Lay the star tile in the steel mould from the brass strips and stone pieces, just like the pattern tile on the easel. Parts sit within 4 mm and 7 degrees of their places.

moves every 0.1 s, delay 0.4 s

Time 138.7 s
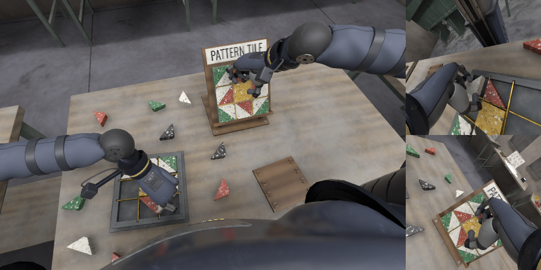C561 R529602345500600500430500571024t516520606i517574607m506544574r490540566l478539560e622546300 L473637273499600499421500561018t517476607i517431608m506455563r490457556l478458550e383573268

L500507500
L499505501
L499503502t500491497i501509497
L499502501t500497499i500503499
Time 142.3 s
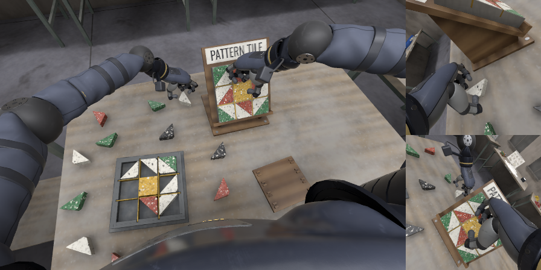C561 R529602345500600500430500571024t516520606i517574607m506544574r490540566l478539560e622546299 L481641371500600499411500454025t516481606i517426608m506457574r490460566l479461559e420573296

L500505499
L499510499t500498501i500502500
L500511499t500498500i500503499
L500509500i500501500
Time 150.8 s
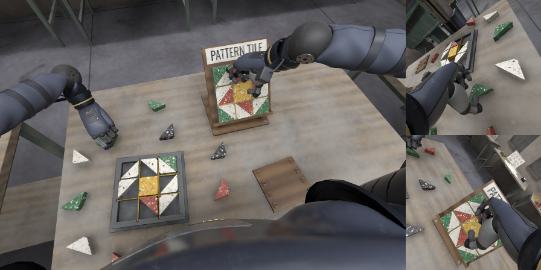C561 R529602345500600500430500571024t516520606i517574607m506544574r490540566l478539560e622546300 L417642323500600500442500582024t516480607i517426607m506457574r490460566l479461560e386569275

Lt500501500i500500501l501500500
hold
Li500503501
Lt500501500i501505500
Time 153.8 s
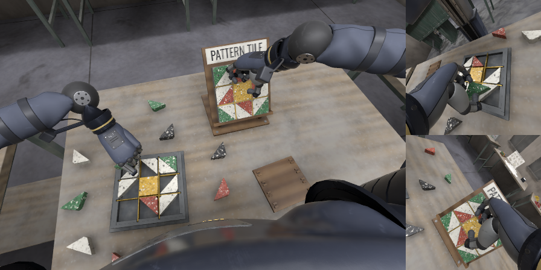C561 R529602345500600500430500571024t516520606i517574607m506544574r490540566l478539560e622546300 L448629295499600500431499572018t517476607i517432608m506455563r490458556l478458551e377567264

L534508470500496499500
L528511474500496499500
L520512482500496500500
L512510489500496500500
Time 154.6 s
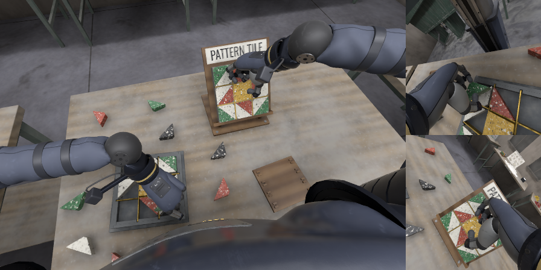C561 R529601345500600500430500571024t516520606i517574607m506544574r490540566l478539560e622546300 L478635268499600500422500563018t517476607i517432608m506455563r490458556l478458551e386578269

L502502500499499500500
L503505499498498501500
L502506499i502511496r500499500
L500505500
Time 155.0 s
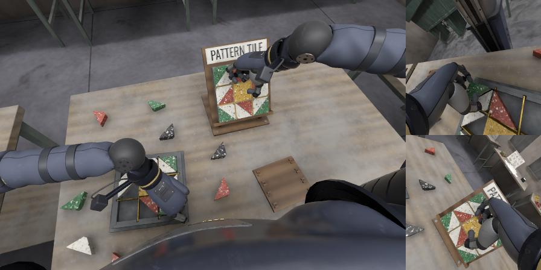C561 R529601345500600500430500571024t516520606i517574607m506544574r490540566l478539560e622546300 L480637267500600500421500561018t517476607i517432608m506455563r490458556l478458551e386580269

L498505501
L497504501
L498504501
L500505501t500491497i501509497
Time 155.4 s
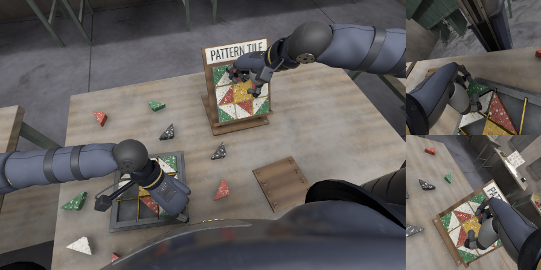C561 R529601345500600500430500571024t516520606i517574607m506544574r490540566l478539560e622546299 L481639267499600498420500560018t517476607i518432608m506455563r490457556l478458551e387581269

L500505500t500497499i500503499
L500504500t500501500i500499500
L500503500t500503500i500498500
Lt500504501i500496500
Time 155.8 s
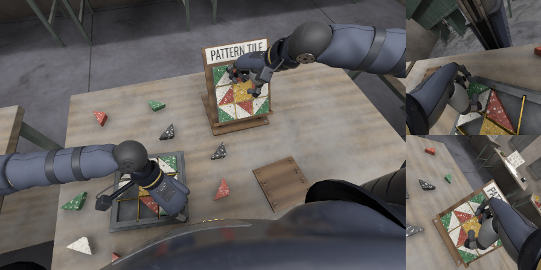C561 R529601345500600500430500571024t516520606i517574607m506544574r490540566l478539560e622546300 L480641268499600498420500560018t517476607i518432608m506455563r490457556l478458551e387582268

Lt500502500i499496500m500501504r500502503l500502503
Li499497499m500502507r500503504l500501503
L500498500t500500499i499499499m500502507r500502506l501502506
L501492500m500500506l500501504
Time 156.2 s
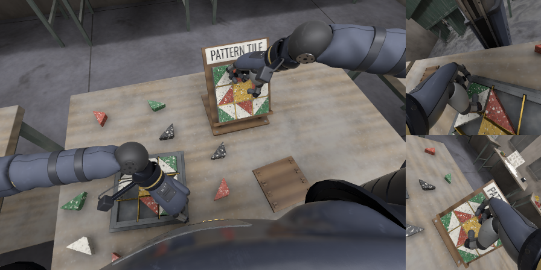C561 R529601345500600500430500571024t516520606i517574607m506544574r490540566l478539560e622546300 L480642267499600498420500560022t517479607i518429608m506455563r490457556l478458551e387583268

L503485501500499500500t500501500i500499500m500500505l500500503e501492507
L514480505500497500500t500501500i500499500r500500502l500500502
L527479509500495500500m500500502r500500502
L539483513500494500500r500500502
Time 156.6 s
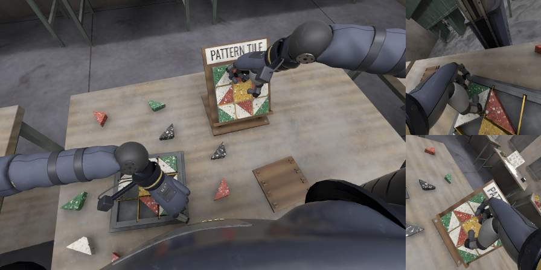C561 R529601345500600500430500571024t516520606i517574607m506544574r490540566l478539560e622546299 L480642267499600498420500560023t517479607i517427608m506457570r490460562l479460556e387582268

L547488517501494500500r500500502l500500501
L550497517501495500500
L549506516501494499500
L542514514501494499500l501501501
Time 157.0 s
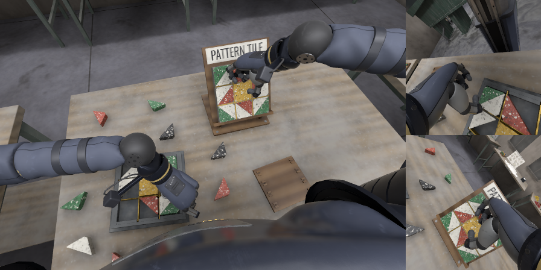C561 R529601345500600500430500571024t516520606i517574607m506544574r490540566l478539560e622546300 L491633271499600498416500554024t517480607i517426608m506457574r490460565l478460558e395581277

L533519511501495499500
L521520507501495499500
L511516504501494499500
L503510501
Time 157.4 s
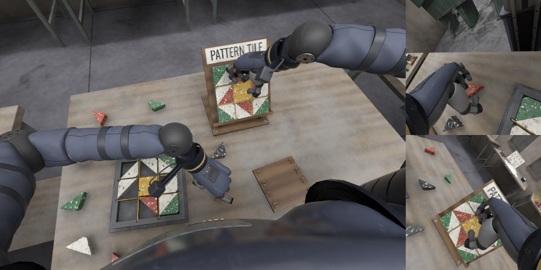C561 R529601345500600500430500571024t516520606i517574607m506544574r490540566l478539560e622546299 L511634279499600499412499547024t517480607i517426608m506457574r490460566l478461559e413586287

hold
hold
hold
L500504499
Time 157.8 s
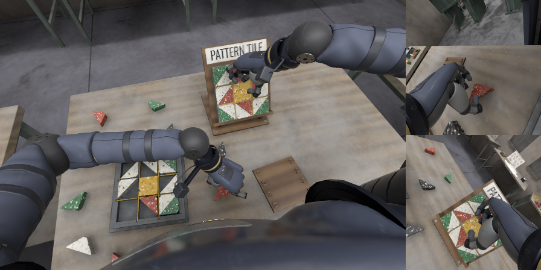C561 R529601345500600500430500571024t516520606i517574607m506544574r490540566l478539560e622546300 L518641281500600500409500541024t517480607i517426608m506457574r490460566l479461560e418590287

L500509498t500499500
L499511498500499500500t500496499i500503499m500500499r500500499l500500499e500502498
L499510500t500498500i500502500m500499500r499500500
L500506501t500496499i500504499m500500499r500500499
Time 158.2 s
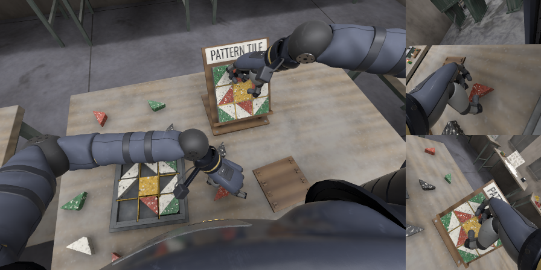C561 R529601345500600500430500571024t516520606i517574607m506544574r490540566l478539560e622546300 L518642281500600500409500541024t517480607i517426608m506457574r490460566l479461560e418591286

L500502500t500501500i500500501m500500501r500500501
Lt500501500l500500501
Lt500498501i500503501
Lt501496500i501505500
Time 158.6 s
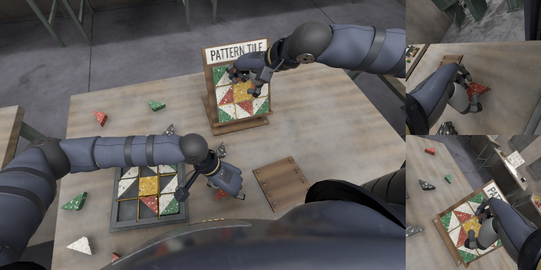C561 R529602345500600500430500571024t516520606i517574607m506544574r490540566l478539560e622546300 L517646281500600500408500540020t517477606i517429607m506456574r490460566l479461559e418592285

Lt501496500i501505500
Lt500499499i500502499m500500499r500500499l500500499
Lt500495498i501506497m500500497r500500497l500499498
Lt501490496i502510495l501500497
Lt501489496i502510495m500500497r500500497l501499497
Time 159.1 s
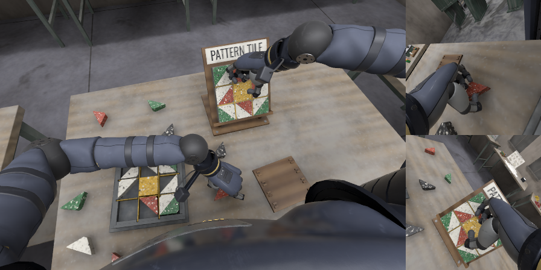C561 R529602345500600500430500571024t516520606i517574607m506544574r490540566l478539560e622546300 L517646280500600500408500540018t517476607i517431608m506457575r490460566l479461560e418592285

Lt501488496i502512495m500500497r500500497
Lm500500497r500500497l501500498
Lm500500497r500500497l500500498
Lm500500497r500500497l500500498
L500499500
L500495500500501500500m500500497r500499497l500499498
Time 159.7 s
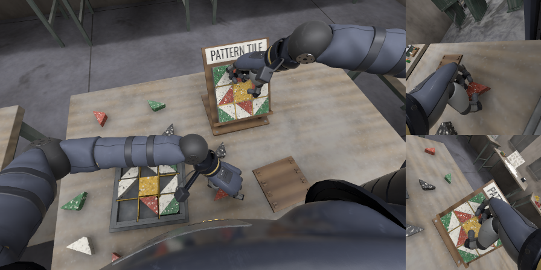C561 R529602345500600500430500571024t516520606i517574607m506544574r490540566l478539560e622546300 L517646280500600500408500540017t517476606i517431608m506456570r490460562l479460556e418592285

L498488499
L490481499500502500500
L481476500500504500500m500499498r499499499l500499498
L469475500500504500500
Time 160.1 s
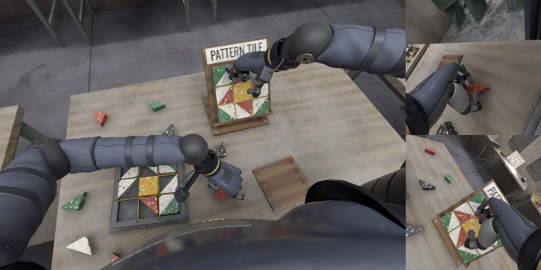C561 R529602345500600500430500571024t516520606i517574607m506544574r490540566l478539560e622546300 L517646280500600500408500540017t517476607i517431608m506456567r490460559l479460554e418592285

L459477499500504500500
L453482499500504500500r500498499
L450488499499504500500
L449493499499504500500
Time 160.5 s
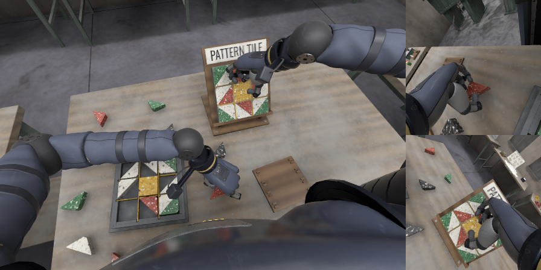C561 R529602345500600500430500571024t516520606i517574607m506544574r490540566l478539560e622546299 L513638280500600500410500543018t517476607i517431608m506456564r490459557l478459552e414588286

L449497499500504501500
L449500499500504501500
L449502499499504500500e467484466
L449504499499503500500e470483465
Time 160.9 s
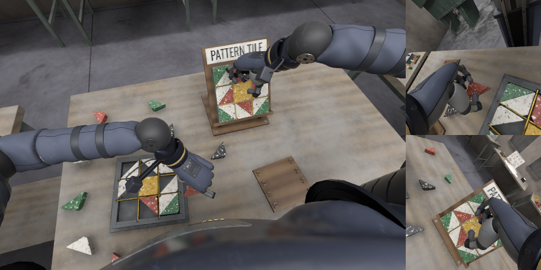C561 R529602345500600500430500571024t516520606i517574607m506544574r490540566l478539560e622546299 L491630280501600500413500549018t517476607i517431608m506455563r490457556l478458551e392579276

L450506499500503501500e475485466
L455509499500504501500e482489471
L463511499500504501500
L475512499499504501500
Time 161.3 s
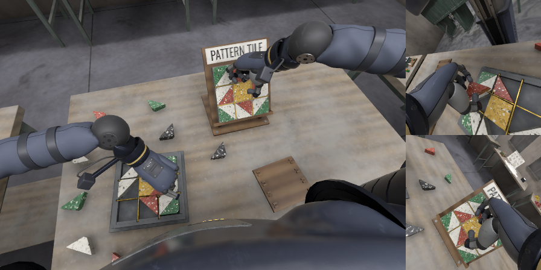C561 R529602345500600500430500571024t516520606i517574607m506544574r490540566l478539560e622546299 L471630279501600500416500554018t517476607i517432608m506455563r490457556l478458551e380574264

L486511500499504500500
L494506500
L498502500500501501500
hold
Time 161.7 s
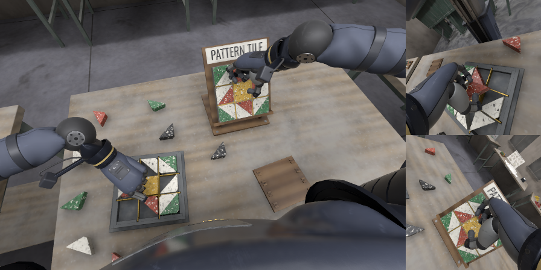C561 R529601345500600500430500571024t516520606i517574607m506544574r490540566l478539560e622546300 L450634279500600500419500559018t517476607i517432608m506455563r490457556l478458551e371568250

hold
L501502500
L501504500
L501506500
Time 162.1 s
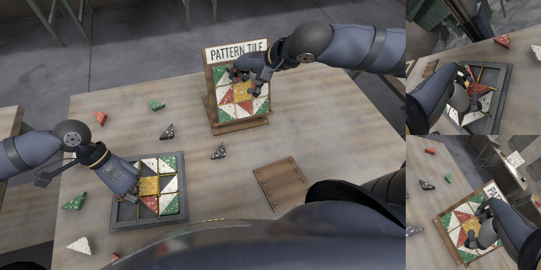C561 R529601345500600500430500571024t516520606i517574607m506544574r490540566l478539560e622546299 L447637278500600500421500561018t517476607i517432608m506455563r490457556l478458551e371569250

L500506500
L499505500
L499504501
L499504501
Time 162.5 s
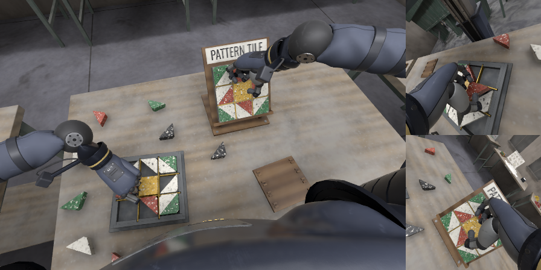C561 R529601345500600500430500571024t516520606i517574607m506544574r490540566l478539560e622546300 L448637278500600500421500561018t517476607i517432608m506455563r490457556l478458551e371569250

L500505500t500491497i501509497
L500505500t500497499i500503499
L500504500t500501500i500499500
L500502500t500502500i500498500
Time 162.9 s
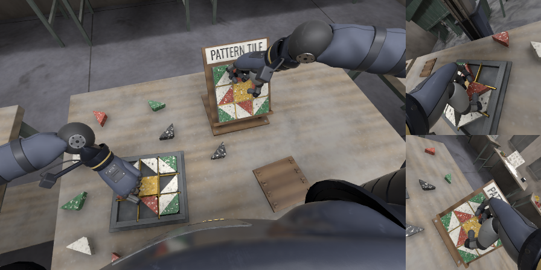C561 R529601345500600500430500571024t516520606i517574607m506544574r490540566l478539560e622546300 L448640279500600500421500561018t517476607i517432608m506455563r490457556l478458551e372570250

Lt500504501i500496500
Lt500503500m500501504r500501502l500501501
Lm500500506r500502506l501502505
L500499500m500500506r500502504l500501504
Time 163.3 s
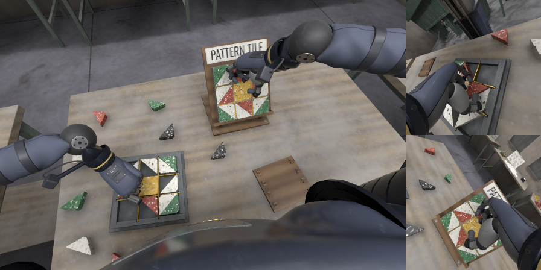C561 R529601345500600500430500571024t516520606i517574607m506544574r490540566l478539560e622546300 L447642279500600500421500561018t517476607i517431608m506455563r490457556l478458551e372571250

L500493500m500500506r500503504l501501506
L500485500t499499499m500501505r500502504
L500475500i499500499l501501504
L501465501m500500502l500500502
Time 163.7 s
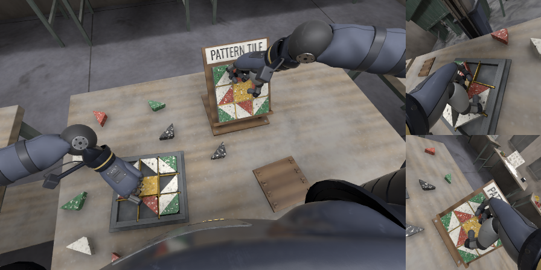C561 R529601345500600500430500571024t516520606i517574607m506544574r490540566l478539560e622546300 L447642279500600500421500561023t517480607i517427608m506456568r490459560l478460554e372571250

L502457501r500499502l500500501e495481501
L501453500500500500500e494478500
L500456499
L499462498
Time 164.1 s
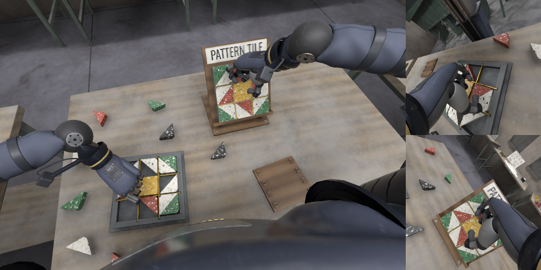C561 R529601345500600500430500571024t516520606i517574607m506544574r490540566l478539560e622546299 L447636279500600500421500561022t516479606i517427608m506457573r490461564l479461558e371569250

L499472499
L499481500
L499491501
L500497500
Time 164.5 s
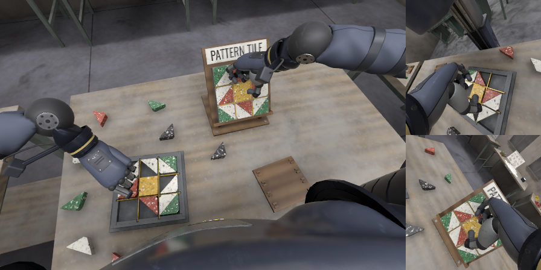C561 R529602345500600500430500571024t516520606i517574607m506544574r490540566l478539560e622546300 L448617279500600500421500561022t516479606i517427607m506456574r490460566l479461559e369561249

L500500500
hold
B499500501
B492500511
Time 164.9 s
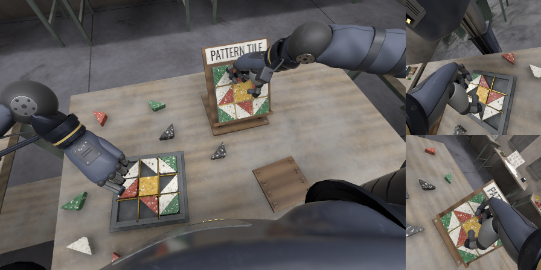C561 R529602345500600500430500571024t516520606i517574607m506544574r490540566l478539560e622546300 L447607279500600500421500561022t516479606i517427607m506456574r490460566l479461559e368557249

B481500529
R499498497 B469499545
L499499494 B463498554
B463498554
B469499543
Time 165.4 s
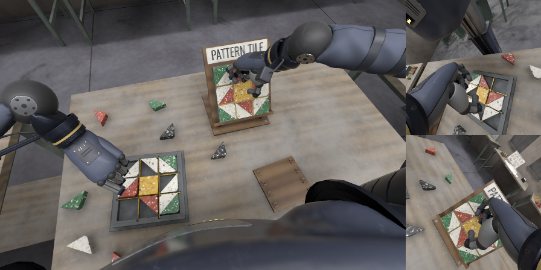C561 R529602345500600500430500571024t516520606i517574607m506544574r490540566l478539560e621546298 L447608278500600499421500561022t516479606i517427607m506456574r490460566l479461559e368557244

B480500526
B493500511
R502503505 B500500510
R500502503 B502500521
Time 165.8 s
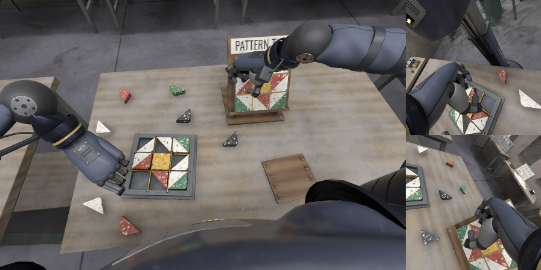C561 R529601346500600501430499571024t516520606i517574607m506544574r490540566l478539560e622546301 L447608279500600500421500561022t516479606i517427607m506456574r490460566l479461559e369558248

B502500535
R497498497 B502500547
B502500556
R499500501 B503500564
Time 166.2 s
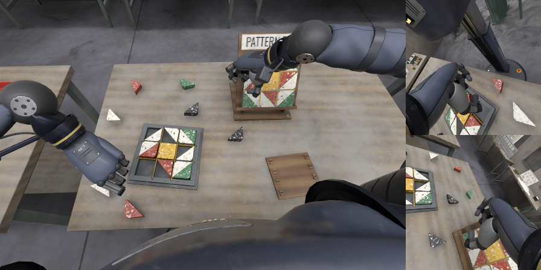C561 R529602345500600500430499571024t516520606i517574607m506544574r490540566l478539560e621546300 L447608279500600500421500561022t516479606i517427607m506456574r490460566l479461559e368557249

L500500501 B503500570
B503500574
B504500575
R499499498 B504500575
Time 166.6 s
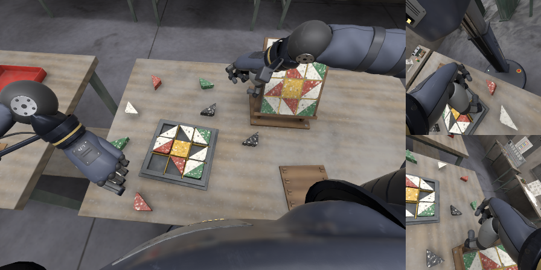C561 R529601345500600500430499571024t516520606i517574607m506544574r490540566l478539560e619546303 L447608279500600500421500561022t516479606i517427607m506456574r490460566l479461559e368557246

B503500573
B503500567
B503500560
B502500551
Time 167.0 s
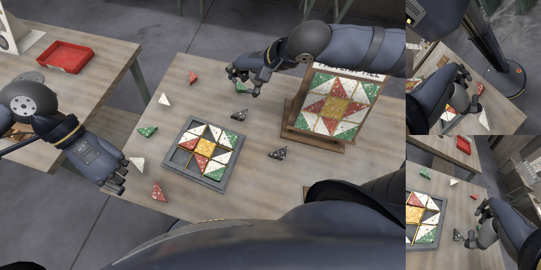C561 R529602346500600500430500571024t516520606i517574607m506544574r490540566l478539560e619546304 L447608279500600500421500561022t516479606i517427607m506456574r490460566l479461559e368557245

B502500541
B502500529
R502500500 B501500517
R503500500 L502500501
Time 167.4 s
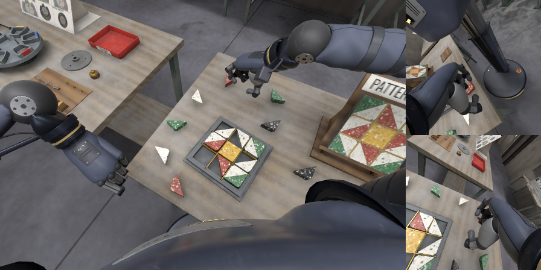C561 R529602345500600500430500571024t516520606i517574607m506544574r490540566l478539560e622546300 L447608279500600500421500561022t516479606i517427607m506456574r490460566l479461559e368557249

hold
hold
hold
R499500500 L499500500
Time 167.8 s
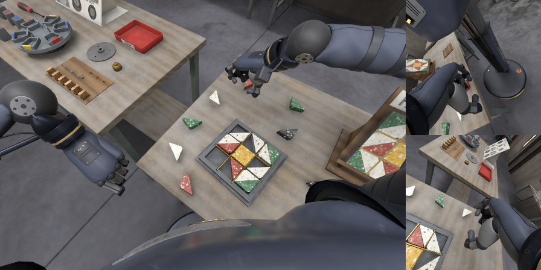C561 R529602345500600500430500571024t516520606i517574607m506544574r490540566l478539560e622546299 L447608279500600500421500561022t516479606i517427607m506456574r490460566l479461559e369557249

hold
hold
hold
R503503505500496500500
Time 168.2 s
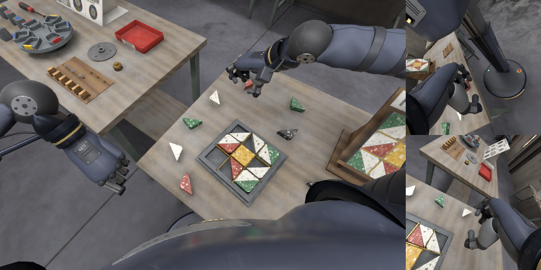C561 R529602345500600500430500571024t516520606i517574607m506544574r490540566l478539560e622546299 L448608279500600500421500561022t516479606i517427607m506456574r490460566l479461559e368558249

R505507512500493500500
R508513519500491500500
R512517526500491500500
R515521533500491500500
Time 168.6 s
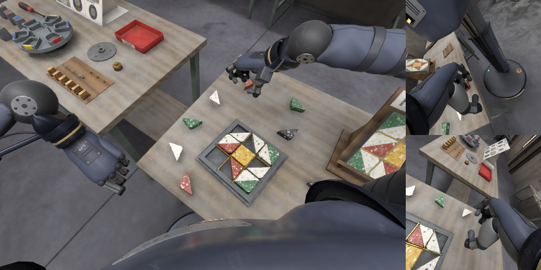C561 R529602346500600500429500571024t516520606i517574607m506544574r490540566l478539560e622546299 L447608279500600500421500561022t516479606i517427607m506456574r490460566l479461559e368558249

R517525538500491500500
R518526540500491500500
R518526540501491500500
R518526540501491500500
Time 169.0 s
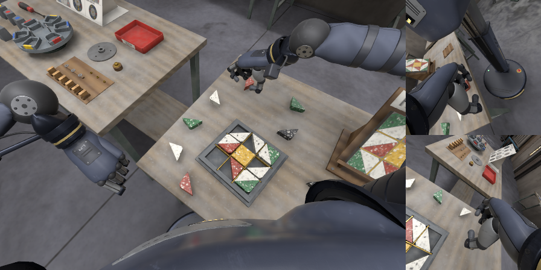C561 R534608355500600500421500561024t516520606i517574607m506544574r490540566l478539560e621548301 L447608279500600500421500561022t516479606i517427607m506456574r490460566l479461559e368557249

R518527539501490500500
R517530538501490500500
R516531536501491500500
R514530530501491499500
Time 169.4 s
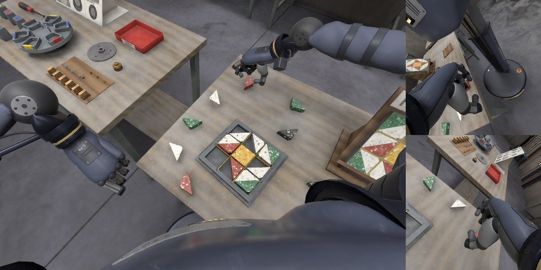C561 R541620373500600500413500549024t516520606i517574607m506544574r490540566l478539560e615553308 L447608279500600500421500561022t516479606i517427607m506456574r490460566l479461559e368557249

R511528523501491499500
R507522514501491500500e474514515
R504516507501492500500
R502508503501495499500
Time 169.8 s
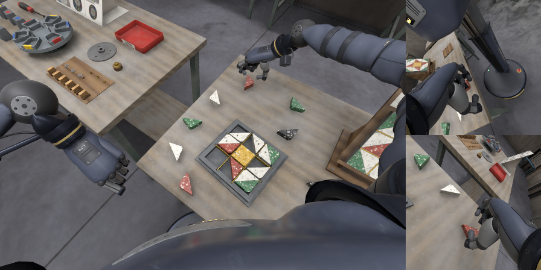C561 R548632389499600500407499536024t516520606i517574607m506544574r490540566l478539560e603563316 L447608279500600500421500561022t516479606i517427607m506456574r490460566l479461559e368557249

hold
hold
hold
R499504500500501500500
